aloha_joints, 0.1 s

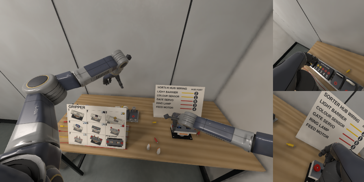R joints 36 81 -112 86 45 -47 74, 580 -139 142, 0 5 -100, 100 2 0, 54, tips 15 -1 125, 15 93 126, 6 43 75, -10 40 66, -21 39 60. L joints 33 99 -84 67 60 -98 101, 636 285 383, 13 -8 -99, -36 -93 3, 96, tips 15 12 123, 21 -106 124, 4 -106 125, -13 -107 122, -28 -104 102. Torso joints 700. Base. Camera 120 20 755, 77 18 -61, 22 -98 0
[0.577, 1.733, -1.471, 1.173, 1.041, -1.712, 1.771, 1.00, 0.015, 0.012, 0.123, 0.021, -0.106, 0.124, 0.004, -0.106, 0.125, -0.013, -0.107, 0.122, -0.028, -0.104, 0.102, 0.632, 1.414, -1.952, 1.492, 0.778, -0.825, 1.287, 0.56, 0.015, -0.001, 0.125, 0.015, 0.093, 0.126, 0.006, 0.043, 0.075, -0.010, 0.040, 0.066, -0.021, 0.039, 0.060, 0.700, 0.000, 0.000, 0.000]

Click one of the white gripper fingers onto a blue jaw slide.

[0.576, 1.734, -1.470, 1.171, 1.041, -1.712, 1.770, 1.00, 0.015, 0.012, 0.123, 0.021, -0.106, 0.124, 0.004, -0.106, 0.125, -0.013, -0.107, 0.122, -0.028, -0.104, 0.102, 0.675, 1.363, -1.960, 1.618, 0.697, -0.790, 1.343, 0.46, 0.015, 0.008, 0.124, 0.015, 0.084, 0.125, 0.006, 0.044, 0.076, -0.010, 0.040, 0.066, -0.021, 0.039, 0.060, 0.700, 0.000, 0.000, 0.001]
